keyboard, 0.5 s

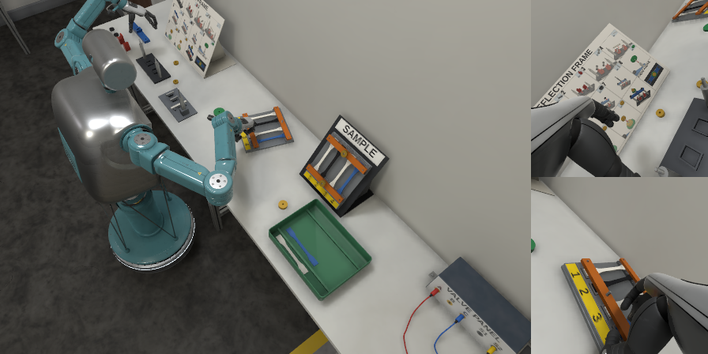R -89 1227 1028, 0 100 6, 74 -4 67, 21, tips 17 22 107, 17 72 108, 7 43 74. L -588 1109 1596, 0 100 0, -96 0 -28, 96, tips 15 12 123, 21 -106 124, 4 -106 125. Base. Camera 1281, 0 83 56, 100 0 0

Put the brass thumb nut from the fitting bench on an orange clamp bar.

R> a16 f6 s46 k2 q20 l1
